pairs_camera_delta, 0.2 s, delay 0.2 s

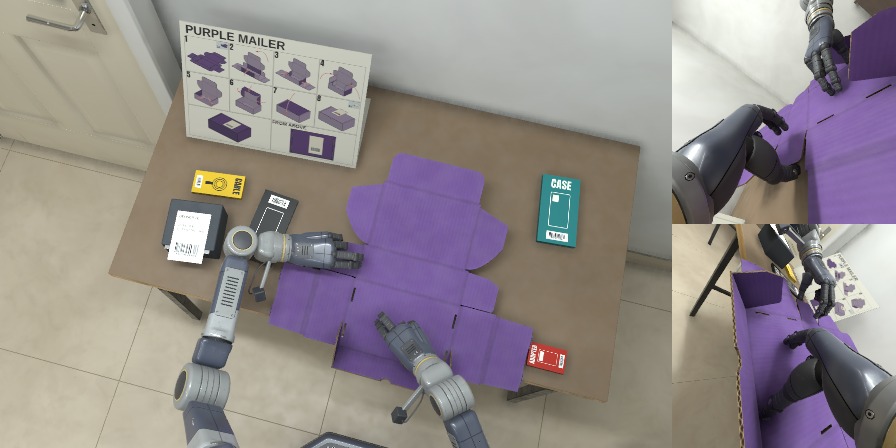R 136 256 1475, 3 4 100, -64 -76 5, 96, tips 15 -13 123, 24 106 124, 7 107 125, -10 40 66, -22 39 60. L 18 79 1494, 62 9 78, -78 -3 63, 58, tips 15 -10 124, 23 -83 125, 6 -83 125, -10 -40 66, -22 -39 60. Base. Camera 2279, -1 -32 -95

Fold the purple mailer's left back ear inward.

R: position x=+3 y=+0 z=+9 rotation rx=-6.4 ry=-0.1 rz=-0.6 thumb thumb_x=-4 thumb_y=-2 thumb_z=-1 index index_x=+1 index_y=+0 index_z=+0 middle middle_x=+0 middle_y=-1 middle_z=+0 ring ring_x=+0 ring_y=+0 ring_z=+0 little little_x=+0 little_y=+0 little_z=+0 | L: position x=+33 y=+1 z=-40 rotation rx=-4.9 ry=-10.3 rz=+1.5 grip=-1 thumb thumb_x=+0 thumb_y=+0 thumb_z=+0 index index_x=+0 index_y=+0 index_z=+0 middle middle_x=+0 middle_y=+0 middle_z=+0 ring ring_x=+0 ring_y=+0 ring_z=-1 little little_x=+0 little_y=+0 little_z=+0 | base forward=+0 left=+0 turn_left=+0.0
